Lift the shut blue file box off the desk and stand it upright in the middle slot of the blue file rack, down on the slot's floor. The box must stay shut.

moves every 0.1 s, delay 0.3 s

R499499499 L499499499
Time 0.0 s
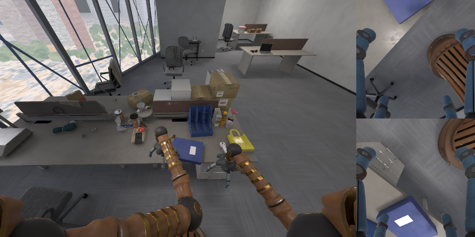C545 R576726342500600500400500499195t500390679i609500679m500609679r391500679e616661245 L468713365500600500600500502195t500610679i610500679m500390679r390500679e504650267

hold
R498501498
R498504498
R497508498501501500500e492505495
R496511497502501500500e487508491
R494512496502501500500e486509491
R493514497502501500500e484510491
R492517498503501500500e481511490
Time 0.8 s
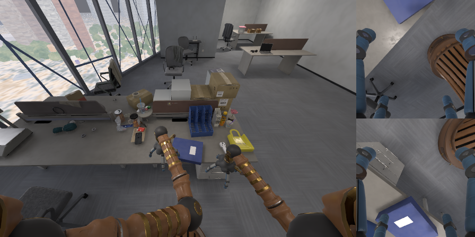C545 R576729341499600501400499499195t500390679i609500679m500609679r391500679e614662244 L468713365500600500600500502195t500610679i610500679m500390679r390500679e504650267

R491518499503501500500e478511489
R489518500504501499500e476512490
R486517502504501499500e473513491
R485516505505501499500e471513493
R484515508506501499500e469512494
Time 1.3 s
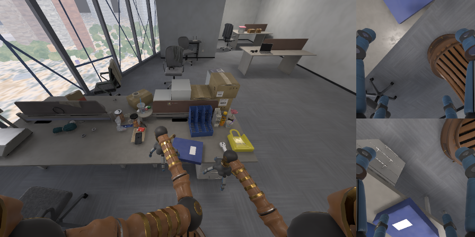C545 R572738341499600506400499501195t500390679i609500679m500609679r391500679e605668238 L468713365500600500600500502195t500610679i610500679m500390679r390500679e504650267

R483513511506500499500e468511496
R483510514506500498500e468510500
R483506517507500498500e468509502
R484504520507499497500e468509504
R485501523508499497500e469507507
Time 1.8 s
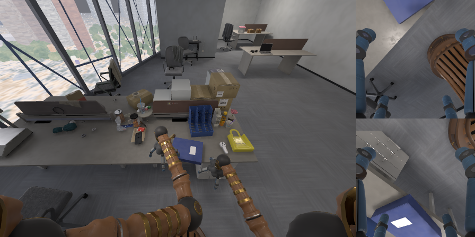C545 R564747346501599515400500502195t500390679i609500679m500609679r391500679e589674234 L468713365500600500600500502195t500610679i610500679m500390679r390500679e504650268

R486498525508499497500e471506508
R488495526508499496500e473505510
R490492527508499496500e475504512
R492490527507499496500e478502513
R494489525507499496500e481502513
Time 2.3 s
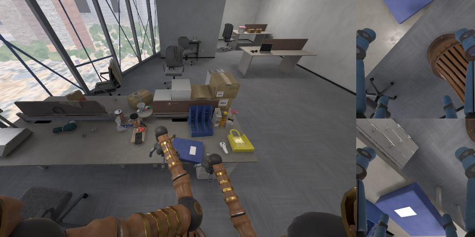C545 R557748360505596528400505501195t500390679i609500679m500609679r391500679e572678236 L468713365500600500600500502195t500610679i610500679m500390679r390500679e505650267

R495489523506499496500e483501512
R497490521506500497500e486501511
R497490518505500497500
R499491514504499497500
R499493510503499498500
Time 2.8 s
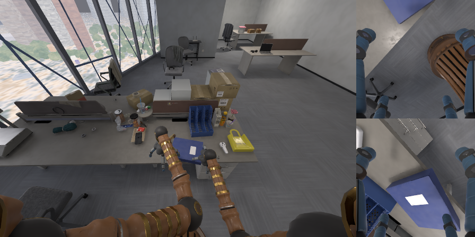C545 R554743375511591540401512500195t500390679i609500679m500609679r391500679e561680243 L468713365500600500600500502195t500610679i610500679m500390679r390500679e505650267

R499496505502500499500
hold
hold
hold
hold
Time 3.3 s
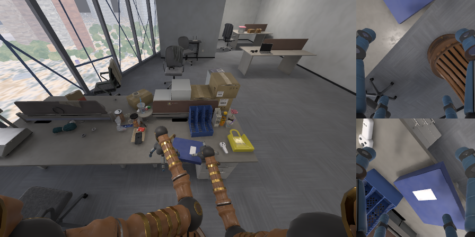C545 R554740381513589545401515499195t500390679i609500679m500609679r391500679e557680246 L468713365500600500600500502195t500610679i610500679m500390679r390500679e505650267

R499498499
R499498498
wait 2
R491498518503497497500 L483498497
R483497537506494494500 L467497496
R479497545507494493500 L460497496
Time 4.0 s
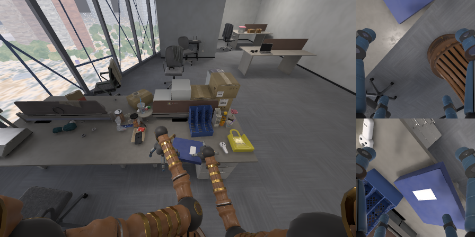C545 R554740381514588545401515500195t500390679i609500679m500609679r391500679e558680246 L468713365500600500600500502195t500610679i610500679m500390679r390500679e505650267

R480496545507494492500 L460497496
R481496543508493492500 L461496495
R482496542508493493500 L463495495
R482496543508494493500 L463496495
R482496544508494493500 L463496495
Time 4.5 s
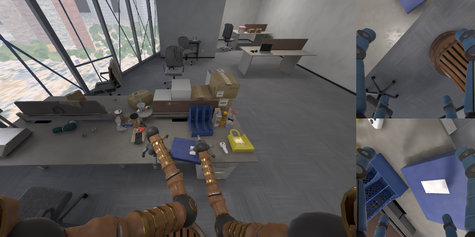C545 R547739399518583554404525492195t500390679i610500679m500609679r391500679e547679258 L453712363500600500600500501195t500610679i610500679m500390679r390500679e500653270

R481496543508493493500 L463497496
R481496543508493493500 L462497496
R482496543508493493500 L462496495e487499519
R482496543508493493500 L463495495e495491524
R482496543508493493500 L463496496e492493524
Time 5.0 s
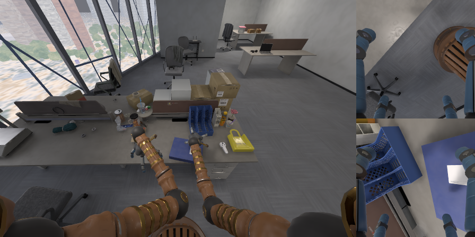C545 R537737424520572567410540485195t500390679i610500679m500609679r391500679e536673274 L433710361500600500600500501195t500610679i610500679m500390679r390500679e491657277

R484497542507494494500 L464496496e486498520
R485497537506494495500 L468496495e490495520
R485496532506494495500 L473497496e495490522
R488496526505495496500e505470543 L478497496e493493518
R494496514503497498500e507479529 L488498497
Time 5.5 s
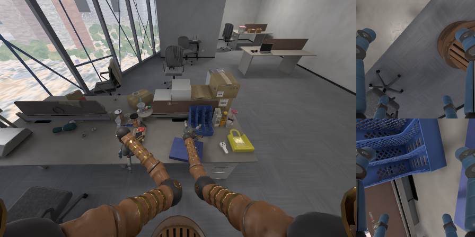C545 R528736449520559578418554480195t500390679i610500679m500609679r391500679e528662295 L412708359500600500600500501195t500610679i610500679m500390679r390500679e485655287

R501498503e504490513 L497499498
hold
L501498498
hold
hold
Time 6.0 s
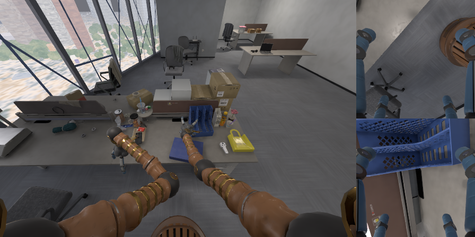C545 R523736461518553583423560479195t500390679i610500679m500609679r391500679e529652309 L402708358500600500600500502195t500610679i610500679m500390679r390500679e483653293

R502497498
R503496497
hold
hold
hold
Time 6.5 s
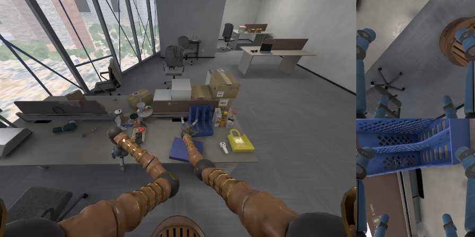C545 R523735461518553583423560479195t500390679i610500679m500609679r391500679e529652310 L402707358500600500600500502195t500610679i610500679m500390679r390500679e483653293

hold
R501500498e501498506 L500501499
R501506498e501504506 L500507499e499507503
R501515497e501511506 L501516498e499515502
R501521497e502513509 L501522498e499520501
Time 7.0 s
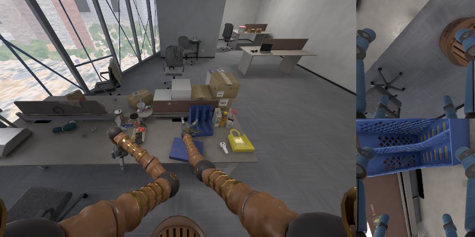C545 R523735461518553583423560479195t500390679i610500679m500609679r391500679e529653309 L402707358500600500600500502195t500610679i610500679m500390679r390500679e483653293

R500521498e502512510 L500523499e499520501
R500518499e501513508 L500520500e499519502
R500517498e501515506 L500519499e499519503
R501516497e500517504 L500518499e499519503
R501511497e499520499 L501512499e500517504
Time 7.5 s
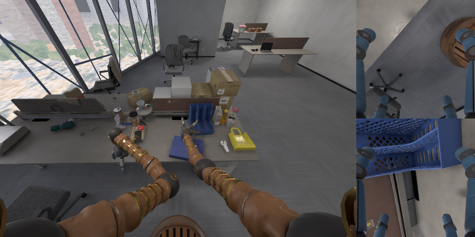C545 R523737461518553583423560479195t500390679i610500679m500609679r391500679e530651311 L402709358500600500600500502195t500610679i610500679m500390679r390500679e483652293

Re499513499 L501504499e500510504
hold
hold
hold
hold
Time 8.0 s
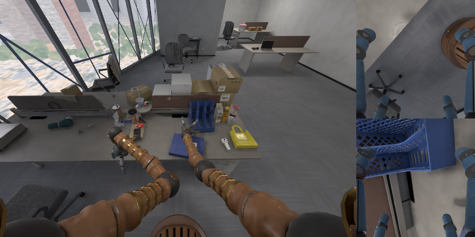C545 R523735461518553583423560479195t500390679i610500679m500609679r391500679e529653309 L402707358500600500600500502195t500610679i610500679m500390679r390500679e483653293

R500503491499500500500
R499508484498500501500
R496507477496498501500
R493503473495497501500
R492503471494496501500
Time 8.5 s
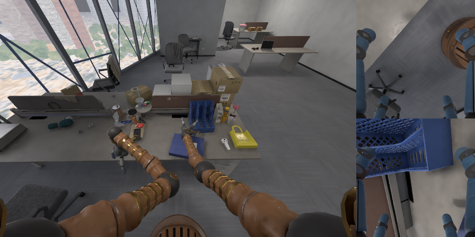C545 R523737459518554582423560478195t500390679i610500679m500609679r391500679e529654308 L402707358500600500600500502195t500610679i610500679m500390679r390500679e483653293

R493502474494496501500
R495502481496498500500
R497501490498499500500
R498500496 L500500499
R500499498
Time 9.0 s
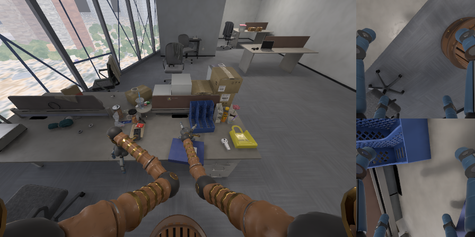C545 R519739446512562577423555468195t500390679i609500679m500609679r391500679e530664294 L402707358500600500600500502195t500610679i610500679m500390679r390500679e483653294

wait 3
Ri501501500
R501500499
Ri501501499
hold
hold
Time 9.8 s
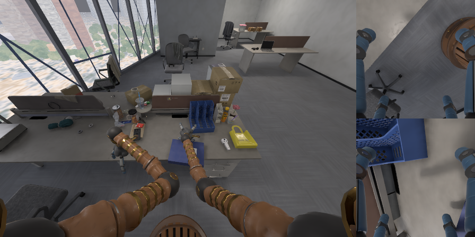C545 R519739444512563577423555467195t500390679i609500679m500609679r391500679e530665291 L402707358500600500600500502195t500610679i610500679m500390679r390500679e483653294

R499483494501500500500t500506500i496500500m500495500r505500500
R499469486502500500500t500511500i490500500m500489500r511500500
R502475469502498500500t500511500i488500500m500489500r511500500
R505490453501496500500t500509500i489500500m500489500r511500500
R506498446501496500500t500506500i489500500m500489500r511500500
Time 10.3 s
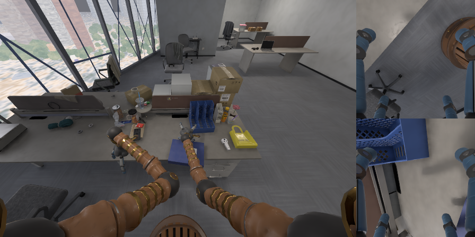C545 R518735442512562577424555467192t500394679i607500679m500606679r394500679e531666289 L402707358500600500600500502195t500610679i610500679m500390679r390500679e483653293

R507499446501496500500t500505500i488500500m500489500r511500500
R506500446501495500500t500505500i488500500m500489500r511500500
R506500446501495500500t500507500i488500500m500489500r511500500
R506500445501496500500t500508500i488500500m500489500r511500500
R505500445500496500500t500508500i488500500m500489500r511500500
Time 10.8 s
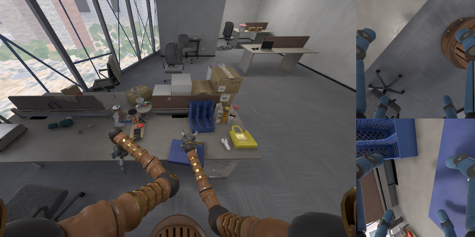C545 R520730417506561579426556463161t500408679i587500679m500588679r412500679e543677264 L402707358500600500600500502195t500610679i610500679m500390679r390500679e483653294

R506499445500495500500t500509500i488500500m500489500r511500500
R505499445501495500500t500509500i495500500m500491500r510500500e536496458
R505500446501496500500t500509500i495500500m500495500r505500500
R506501447501496500500t500509500i498500500m500497500r503500500
R505509453502497500500t500499500i499500500m500499500r501500500
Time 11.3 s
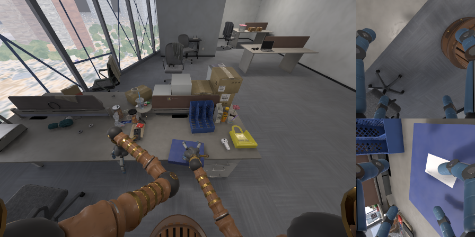C545 R523730387499561579429556457131t500420679i570500679m500571679r429500679e561680237 L402707358500600500600500502195t500610679i610500679m500390679r390500679e483653294

R502519463504499500500t500507499i486500498m500486498r514500498
R501529476508500500500t500502500i499500500m500499500r501500500
R501536485510500500500t500505500
R500532491509500501500t500502500
R499523494507500501500m500503500
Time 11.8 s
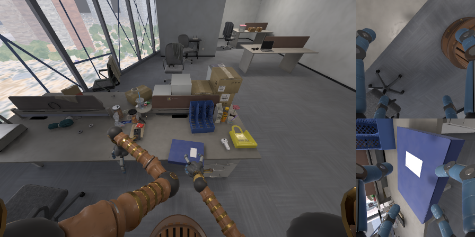C545 R525736363496557582432558456112t500430679i561500678m500562679r438500678e576675216 L402707359500600500600500502195t500610679i610500679m500390679r390500679e482653295

R499517496506500500500
R500516497506500500500e488502501
R501517497506500500500e495503506
R500516499507500500500e501503512
R500513505509500501500e505504521
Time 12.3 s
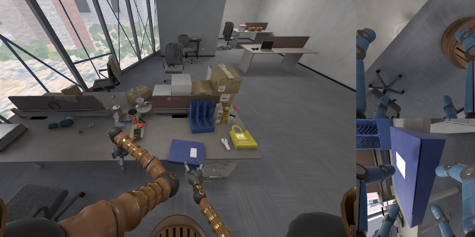C545 R525750360496544590431564466114t500433679i566500679m500567679r434500679e569675211 L402707359500600500600500502195t500610679i610500679m500390679r390500679e483653295

R500510511511500501500
R499508516512500501500
R498505522514500501500
R498503527516500501500
R498502522516500501500
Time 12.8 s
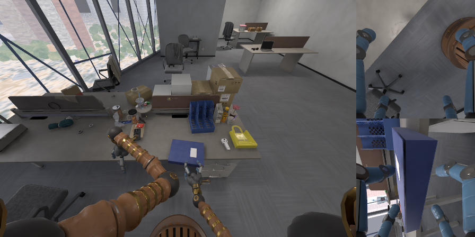C545 R525758363495528596431568477114t500433679i566500679m500567679r434500679e570677219 L402707359500600500600500502195t500610679i610500679m500390679r390500679e483653295

R497502513514500501500
R498501505508500501500
hold
R500499499500500500500
hold
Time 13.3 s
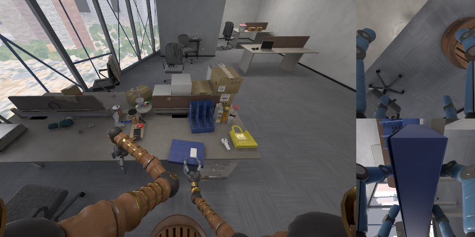C545 R524759374495501600429571496114t500433679i566500679m500567679r434500679e560680240 L402707359500600500600500502195t500610679i610500679m500390679r390500679e483653294

hold
hold
hold
hold
R500499500
hold
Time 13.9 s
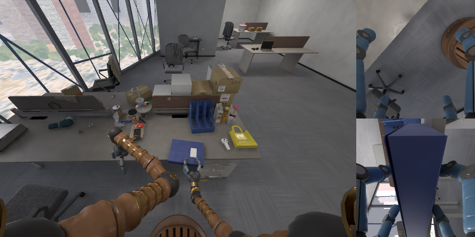C545 R524759374495500600429570496114t500433679i566500679m500567679r434500679e559680242 L402707359500600500600500502195t500610679i610500679m500390679r390500679e483653294

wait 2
Rt500506500i494500500m500494500r506500500
Rt500511500i489500500m500489500r511500500
Rt500512500i488500500m500488500r512500500
Rt500512500i488500500m500487500r513500500
Rt500512500i488500500m500487500r513500500
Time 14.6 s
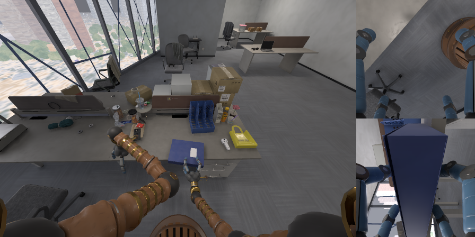C545 R524759374495500600429570496112t500434679i565500679m500566679r434500679e558680242 L402707359500600500600500502195t500610679i610500679m500390679r390500679e483653294

Rt500508500i492500500m500492500r508500500
Rt500504499i494500498m500493498r507500498
Rt500509496i485499494m499485494r515501494
Rt500515494i477499491m499476491r523501491
Rt500515494i479497492m498479492r521502492
